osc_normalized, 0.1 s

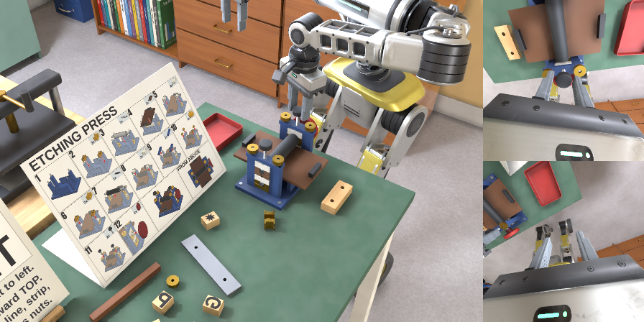R 335 -175 1122, 0 0 -100, -1 -100 0, 48. L 351 78 999, 0 0 -100, -12 -99 0, 37. Base. Camera 1111 743 1761, -48 -55 -68, -75 66 0

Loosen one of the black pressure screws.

[0.000, 0.000, 0.000, 0.000, 0.000, 0.000, 0.13, 0.000, 0.000, 0.000, 0.000, -0.002, -0.239, 1.00, 0.000, 0.000, 0.000]
